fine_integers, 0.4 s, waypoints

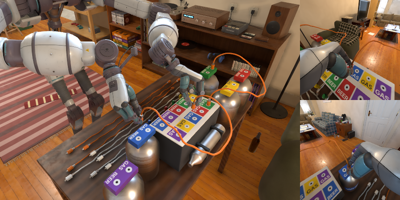R 874 -214 280, 43 27 -86, 53 -85 -1, 1, tips 21 43 152, 25 73 155, 9 56 78. L 955 38 235, 40 -35 -85, -65 -76 1, 1, tips 21 -43 153, 25 -73 155, 9 -56 78. Base. Camera 1249 -584 781, -51 59 -63, 76 65 -1
87428,-21367,28038,-27812,-7873,-7631,102,2059,4335,15212,2475,7344,15464,902,5609,7838,95463,3758,23491,26718,-9770,7607,107,2114,-4309,15261,2471,-7347,15472,905,-5564,7803,0,0,0

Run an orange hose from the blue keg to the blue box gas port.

87416,-21368,28069,-27814,-7879,-7639,0,2358,5668,14803,2647,5911,14972,897,5675,7765,95444,3762,23513,26712,-9771,7614,0,2380,-5515,14912,2649,-6008,15040,902,-5632,7742,-5,-3,1
